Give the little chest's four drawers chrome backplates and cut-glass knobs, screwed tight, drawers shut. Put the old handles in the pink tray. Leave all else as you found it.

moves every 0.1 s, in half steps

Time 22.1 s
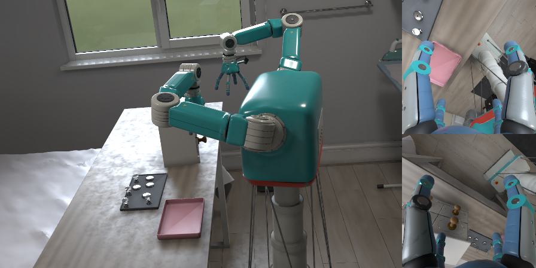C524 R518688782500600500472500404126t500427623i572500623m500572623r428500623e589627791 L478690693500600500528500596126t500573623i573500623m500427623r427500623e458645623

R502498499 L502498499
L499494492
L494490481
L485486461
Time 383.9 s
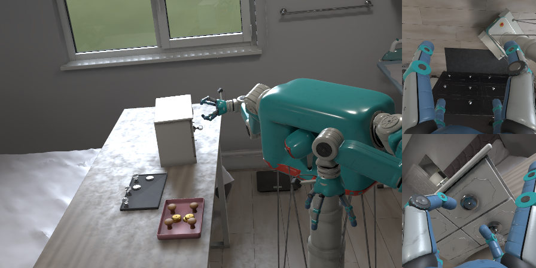C524 R480723816400500493499599510052t500467614i597500608m500533613r405500610e544725750 L570699535502600500431501572126t500573623i573500623m500427623r427500623e635668510

R516500505
R527500506
R523500505
hold
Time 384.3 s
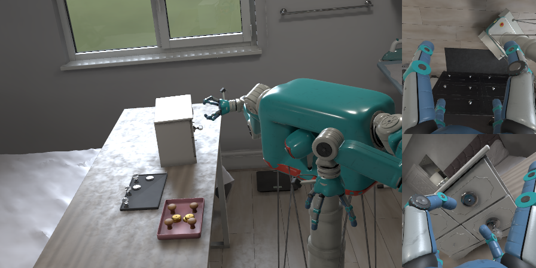C524 R483723816400500493499600510052t500467614i597500608m500533613r405500610e546725750 L570699535502600500431501572126t500573623i573500623m500427623r427500623e635668510

hold
hold
hold
Rt500495504i496500503m500505504r501500501
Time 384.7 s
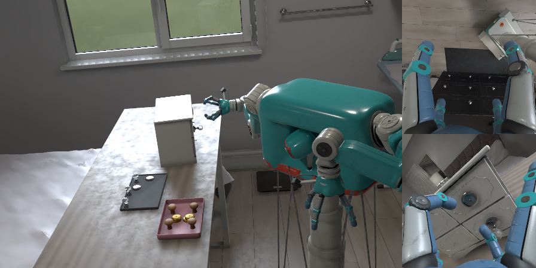C524 R483723816400500493499599510052t500467614i597500608m500533613r405500610e546725750 L570700535502600500431501572126t500573623i573500623m500427623r427500623e635668510

Rt500483509i489500508m500518509r509500506
Rt500473511i482500512m500529511r517500511
Rt500468506i480500511m500534506r520500511
Ri485500508m500522502r515500508
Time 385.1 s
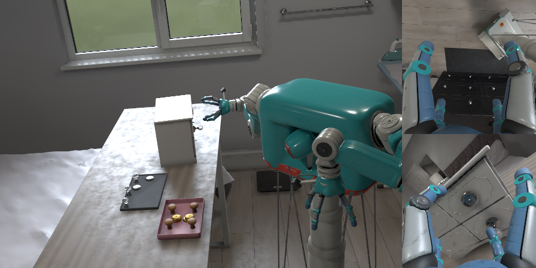C524 R483723816400500493499599510104t500442625i582500619m500559624r419500619e546725750 L570699535502600500431501572126t500573623i573500623m500427623r427500623e635668510

Rt500485498m500514498
Rm500506499
hold
Rt500499500
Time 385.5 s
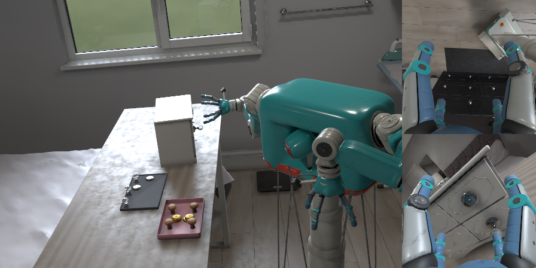C524 R483723816400500493499599510126t500427623i573500623m500573623r427500623e546725750 L570699535502600500431501572126t500573623i573500623m500427623r427500623e635668510

R503502501501500497500t500505500i495500500m500495500r504500500
R503504489502498493500t500506500i494500500r505500500
R503508472504494486500m500495500e500530468
R507514445510488478500t500504500i495500500m500496500r504500500
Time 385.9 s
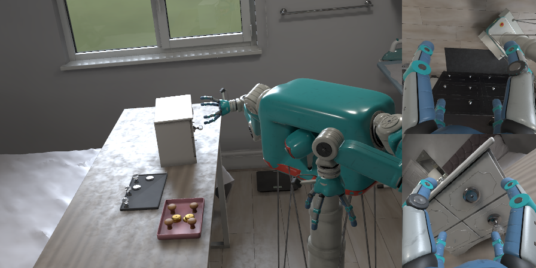C524 R483723814400503492503599511123t500432623i568500623m500568623r432500623e547727748 L570699535502600499431502572126t500573623i573500623m500427623r427500623e635668510

R515518422513484468500t500503500i495500500m500495500r504500500
R527520403517480463500t500503500i495500500r504500500
R539520393524478463500t500504500i495500500m500496500r504500500
R549520392529476465500i495500500m500496500r504500500e554530438
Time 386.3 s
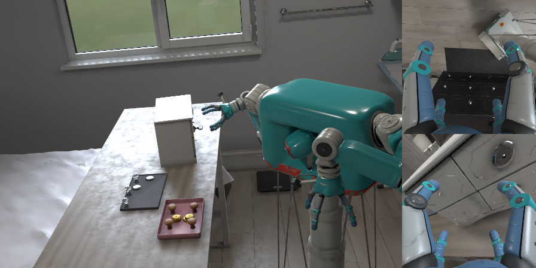C524 R488729792407533481527592527113t500437623i562500623m500563623r437500624e557734738 L570699535502600499431502572126t500573623i573500623m500427623r427500623e635668510

R555520392532474469500t500506500i495500500m500496500r504500500e558522439
R555522392535470472500t500502500i495500500m500496500r504500500e574508442
R546522390538468475500t500506500i495500500m500496500r504500500e569504442
R527524388541464478500t500502500i495500500m500496500r504500500e562498446
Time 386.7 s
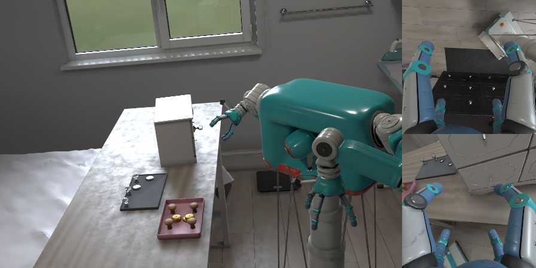C524 R498734771420555476538577552105t500441623i557500623m500559623r441500623e573736726 L570699535502600499431502572126t500573623i573500623m500427623r427500623e635668510

R504528389544462479500t500506500i495500500m500496500r508500500e541500453
R475530397543460484500t500507500i495500500m500496500r504500500
R448530403542460486500t500506500i495500500m500495500r504500500
R423526418540462487500t500507500i495500500r504500500
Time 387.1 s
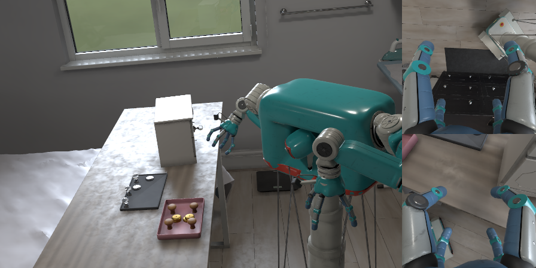C524 R496741748437574477528550582093t500448623i551500623m500554623r447500623e577737718 L570700535502600499431501572126t500573623i573500623m500427623r427500623e635668510

R408524429536464488500t500504500i495500500m500495500
R397522441532466488500t500505500i495500500m500495500r504500500e397520540
R389518450530470488500i495500500m500492500r504500500e382510551
R386514459527470487500t500505500i495500500m500495500r504500500e372494567
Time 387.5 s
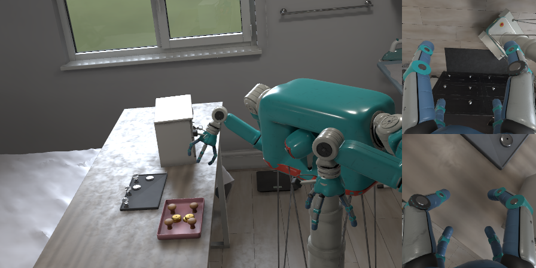C524 R472748731451586484505521598081t500454623i545500623m500548623r451500623e559740726 L570699535502600499431501572126t500573623i573500623m500427623r427500623e636668510

R383512464525470486500i495500500m500495500r508500500e359484558
R381510471523472486500t500504500i495500500m500495500r505500500e346478537
R379504476522472484500t500505500i495500500m500495500r508500500
R378500481520470483500t500505500i495500500m500495500r505500500
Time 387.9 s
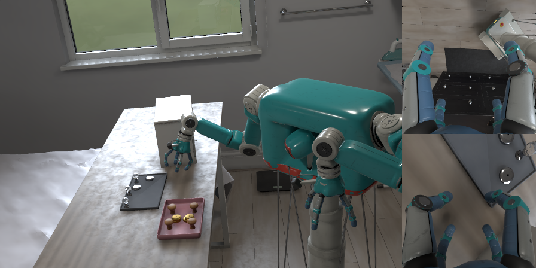C524 R449751725463592490488506599072t500458623i541500623m500543623r457500623e530735736 L570700535502600499431501572126t500573623i573500623m500427623r427500623e636668510

R377494485519470481500t500505500i495500500m500495500r505500500
R382490492516468478500t500504500m500495500r505500500
R386484499513468477500t500501500i499500500m500498500r502500500
R403480504512472477500t500504499i494500499m500494499r507500499
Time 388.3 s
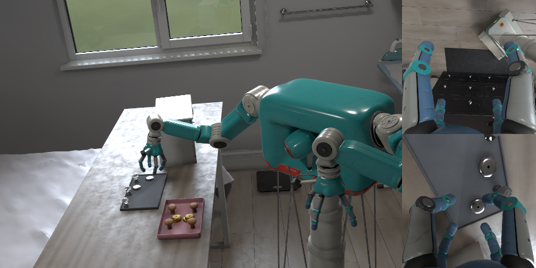C524 R419750722483598496462497592060t500464623i536500623m500537623r463500624e498721735 L570699535502600499431501572126t500573623i573500623m500427623r427500623e636668510

R419476509510476478500t500501500i499500500m500498500r502500500
R434478511506478481500t500503499i496500499m500496499r505500499
R452482509504482486500t500500501i501500500m500499500r499500500
R473486507501488489500r499500500
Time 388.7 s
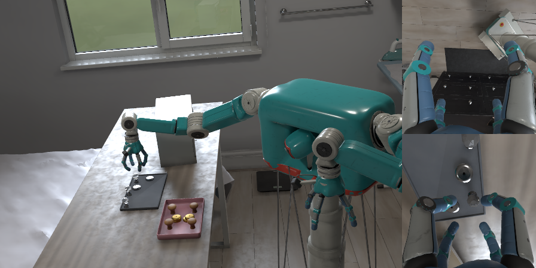C524 R404746724498600500446499584055t500466623i533500622m500534623r466500623e479703726 L570700535502600499431501572126t500573623i573500623m500427623r427500623e636668510

R491492505501496496500m500501500r499500500
hold
hold
hold
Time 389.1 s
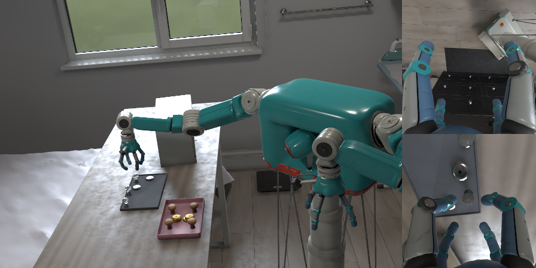C524 R402745725500600500445500583056t500466624i534500623m500535623r465500623e476700724 L570700535502600499431501572126t500573623i573500623m500427623r427500623e636668510

hold
hold
R508496498
R507496496
hold
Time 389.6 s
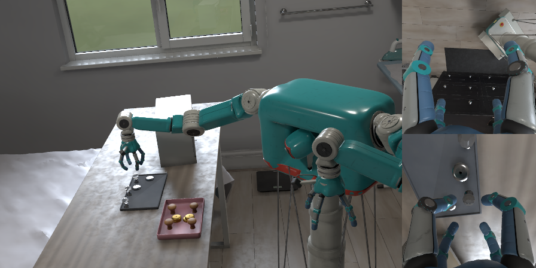C524 R402745724500600500445500583056t500466624i534500623m500535623r465500623e476700724 L570699535502600500431501572126t500573623i573500623m500427623r427500623e635668510

hold
hold
R506504500t500504499i497500500m500496500r504500500
R506512500t500505498i496500499m500495499r505500499
R509522501t500504499i498500500m500498500r503500500
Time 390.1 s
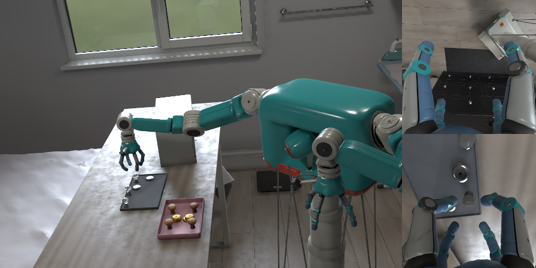C524 R402746724500600500445500583051t500468623i532500622m500533623r468500623e476701724 L570700535502600500431501572126t500573623i573500623m500427623r427500623e635668510

R509528501t500504500i496500500m500496500r504500500
R506530500i497500501m500497501r504500501
R506528500t500503501m500496501
R506524500t500503500i496500500m500496500r504500500
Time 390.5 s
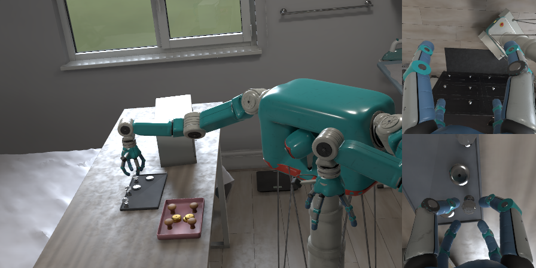C524 R402753724500600500445500584044t500472623i529500623m500529623r472500623e477703723 L570700535502600500431501572126t500573623i573500623m500427623r427500623e636668510

R508522499t500501500i498500500m500498500
R506516500t500505499i492500498m500492498r508500498
R506508500t500501500i498500500m500498500r502500500
R506502500t500505499i493500498m500492498r507500498
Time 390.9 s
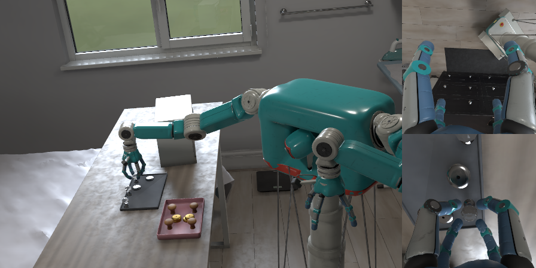C524 R402757724500600500445500583035t500476623i524500622m500524622r477500622e477704722 L570700535502600500431501572126t500573623i573500623m500427623r427500623e636668510

Rt500499501i501500501m500501501r498500501
hold
Rt500502500i499500501m500498501r502500501
Rt500505500i496500501m500496501
Rm500495500r505500500
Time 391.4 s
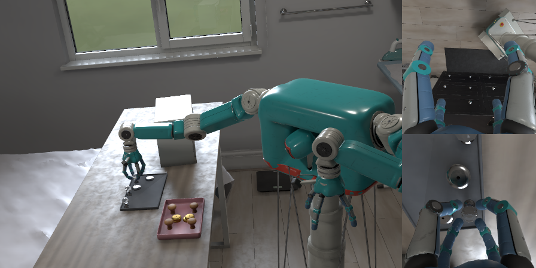C524 R402758724500600500445500583031t500478623i523500623m500522623r478500623e477704722 L570700535502600500431501572126t500573623i573500623m500427623r427500623e636668510

Rt500505500i495500500m500495500r505500500
Rr503500500
Rt500504498i494500497m500493497r506500497
Rt500507497i489500495m500488494r511500495
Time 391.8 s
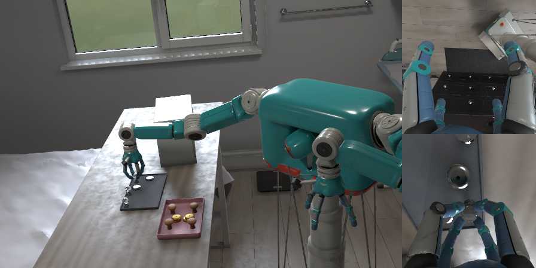C524 R402758724500600500445500583025t500482623i519500623m500519624r482500623e477704722 L570700535502600500431501572126t500573623i573500623m500427623r427500623e636668510

Rt500510495i485500493m500484492r514500493
Ri487500494
hold
hold
hold
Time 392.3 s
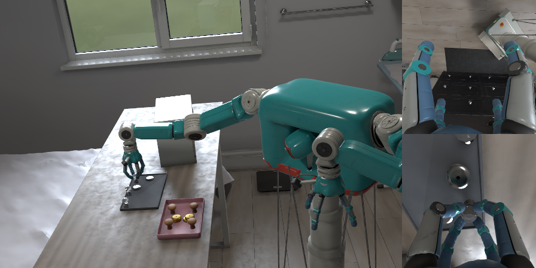C524 R402758724500600500445500583022t500483623i518500622m500518623r483500622e477704722 L570700535502600500431501572126t500573623i573500623m500427623r427500623e636668510

hold
R506496500
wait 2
R506484500
R507470502
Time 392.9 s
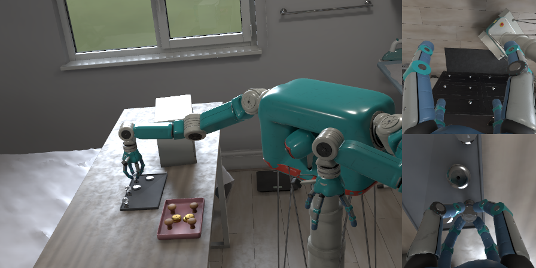C524 R402757724500600500445500583022t500483623i518500622m500518623r483500622e477704722 L570700535502600500431501572126t500573623i573500623m500427623r427500623e636668510

R505454503
R504446501
R506452498
R508464499
